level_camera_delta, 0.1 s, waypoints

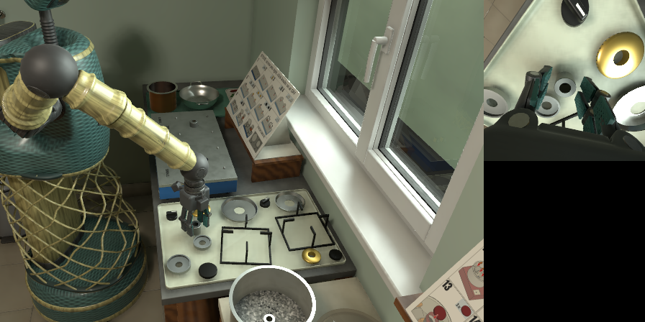R -100 965 1018, 1 100 0, 73 0 68, 54. Base. Camera 1006, 3 57 82, 100 -5 0

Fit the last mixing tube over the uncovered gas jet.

R500500501501500500473 B500500500
